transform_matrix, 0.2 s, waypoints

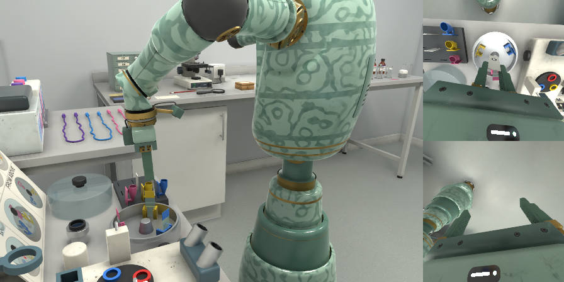R 185 -570 290, 0 0 -100, 0 -100 0, 110. L 278 437 163, -5 -4 -100, -62 79 0, 25. Base. Camera -139 1014 483, 38 -86 -33, -91 -41 1
right matrix: 1.000 0.000 -0.001 0.185 0.000 -1.000 0.000 -0.570 -0.001 0.000 -1.000 0.290; gripper: 0.110
left matrix: -0.784 -0.619 -0.048 0.278 -0.617 0.786 -0.039 0.437 0.062 0.000 -0.998 0.163; gripper: 0.025
base: 0.000 0.000 0.000

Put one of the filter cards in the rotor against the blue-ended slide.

right matrix: 1.000 0.000 0.000 0.185 0.000 -1.000 0.000 -0.570 0.000 0.000 -1.000 0.290
left matrix: -0.977 -0.203 -0.061 0.255 -0.202 0.979 -0.012 0.451 0.062 0.001 -0.998 0.159; gripper: 0.022
